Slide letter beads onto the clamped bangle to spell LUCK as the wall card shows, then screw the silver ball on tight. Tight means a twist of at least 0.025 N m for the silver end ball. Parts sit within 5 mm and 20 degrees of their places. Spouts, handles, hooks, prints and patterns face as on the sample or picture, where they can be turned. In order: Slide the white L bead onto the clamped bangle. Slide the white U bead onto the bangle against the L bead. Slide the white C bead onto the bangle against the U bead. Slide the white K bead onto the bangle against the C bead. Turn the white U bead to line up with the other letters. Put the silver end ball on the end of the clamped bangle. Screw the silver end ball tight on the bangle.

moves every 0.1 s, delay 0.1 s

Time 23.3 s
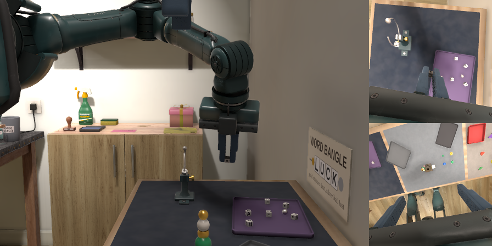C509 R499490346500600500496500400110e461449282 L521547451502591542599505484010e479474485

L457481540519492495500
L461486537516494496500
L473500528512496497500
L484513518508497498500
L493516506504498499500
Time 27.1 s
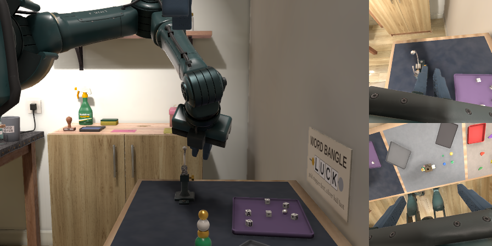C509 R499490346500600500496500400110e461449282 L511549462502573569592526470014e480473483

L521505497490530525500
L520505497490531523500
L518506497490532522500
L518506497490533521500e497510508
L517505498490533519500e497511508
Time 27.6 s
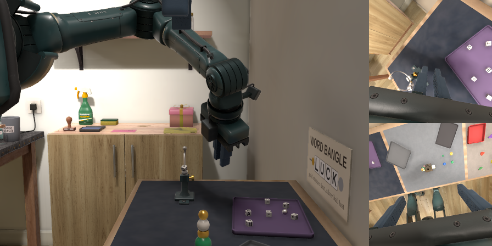C509 R499490346500600500496500400110e461449282 L522552461502585552541547422014e479473485

L516505498491534518500
L516506498491535517500
L517506497490535516500
L516506497490536514500
L516506497490536512500
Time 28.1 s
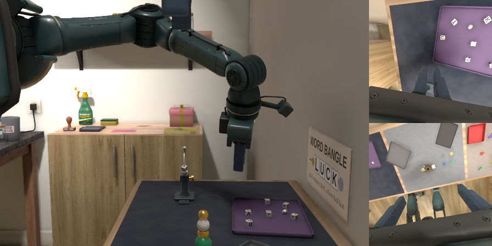C509 R499490346500600500496500400110e461449282 L531555459501594534470533410014e478478488

L515507497490537511500e500505501
L516508498490538510500
L517509498490538508500
L516511498490537506500
L516514498490538505500
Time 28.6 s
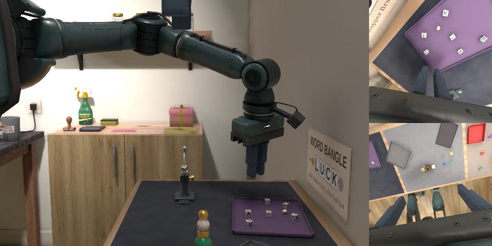C509 R499490346500600500496500400110e461449282 L540560458501599515414508449014e479482488

L515516498490537504500e503512496
L511517498492530502500
L506515499495521500500
L502509500497511500500
hold
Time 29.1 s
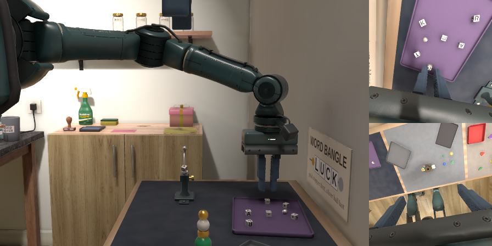C509 R499490346500600500496500400110e461448282 L546567457500600501400500498014e480489486

hold
hold
L500504500500499499500
L500508500
L500509500
L501509500501499500500
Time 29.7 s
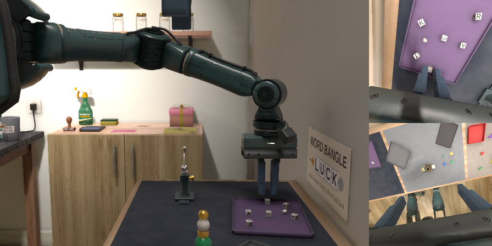C509 R499490346500600500496500400110e461448282 L546570457501600500400501500014e480491487

L500509500
L500508500500500500500
L500506500
L500504500
L500503500
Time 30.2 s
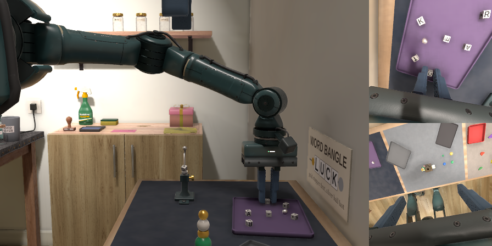C509 R499490346500600500496500400110e461448282 L546574457501600500400501500014e481493486

hold
hold
L500500500500500500495
hold
L500501500
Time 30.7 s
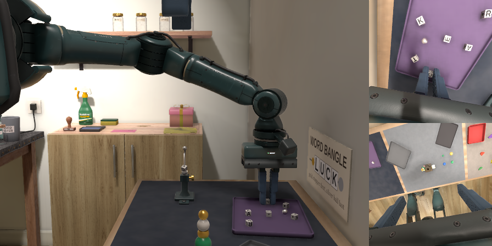C509 R499490346500600500496500400110e461448282 L546575457501600500400501500010e481494485

hold
L500501500500500500497
hold
hold
L498490500501496500500
L495478501502490500500
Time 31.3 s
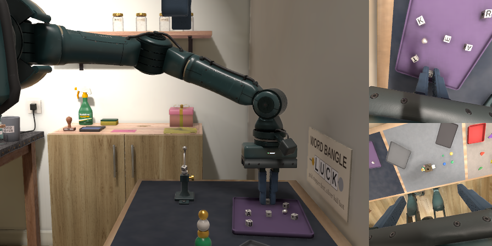C509 R499490346500600500496500400110e461448282 L546575457501600500400501500009e481494485

Re500500500 L491471503505478499500e494479508
L486470505508466497500e494476508
L483473505510460496500e492478508
L481479505509459495500e494484506
L481483505509459493500e494486505
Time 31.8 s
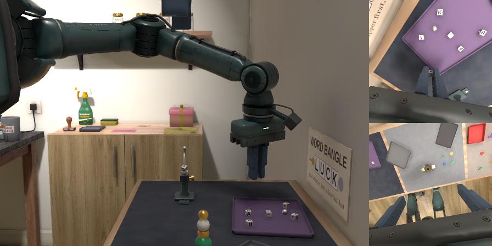C509 R499490346500600500496500400110e461448282 L539560459502599514415509448009e478483490

L482484506509459492500e495488504
L482486506509459490500e495488503
L481487505509460489500
L481488505509461487500
L481488506509461486500
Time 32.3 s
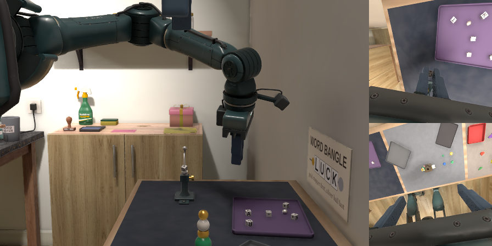C509 R499490346500600500496500400110e461449282 L529552462502595532478532408009e474477492

L480489506509461485500
L480489506509462483500e497492501
L479489506509463481500
L478489506509463479500
L478489506509465479500
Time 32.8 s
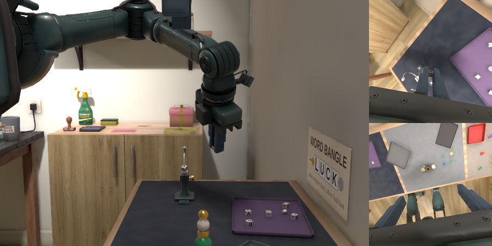C509 R499490346500600500496500400110e461449282 L518546465502588548547541422009e472473494

L476489506509465478500
L474489507508466475500e495496503
L473491508508468475500e495496503
L478502508508472477500
L485514507506477481500
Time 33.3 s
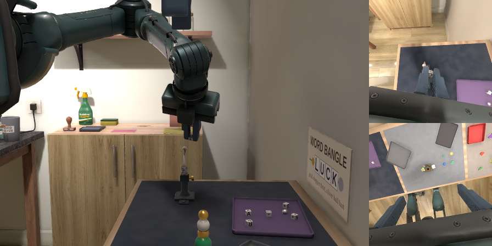C509 R499490346500600500496500400110e461449282 L504540469503576564597512480009e469471496

L492517502503487489500
L497513497
L499507496
L500502498500500500500
hold
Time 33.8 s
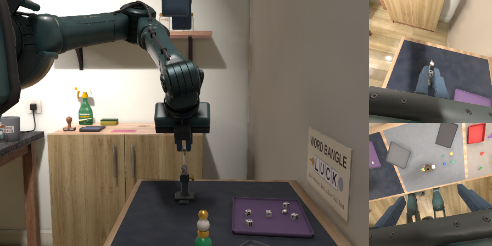C509 R499490346500600500496500400110e461449282 L500547470503573568600499497009e471475495

hold
L500501499
L501502498
L501502498
L500502498
L500503497
L500503497
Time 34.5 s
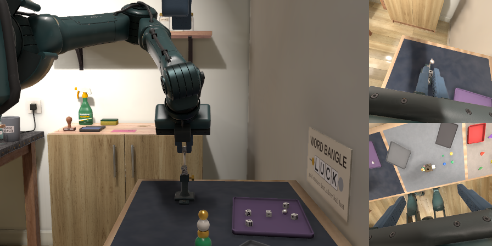C509 R499490346500600500496500400110e461449282 L501548469503573568600499497009e472476494

L500503497500500501500
L500503497
L500503497502500500500
L500502498504500499500
L500501498506500499500
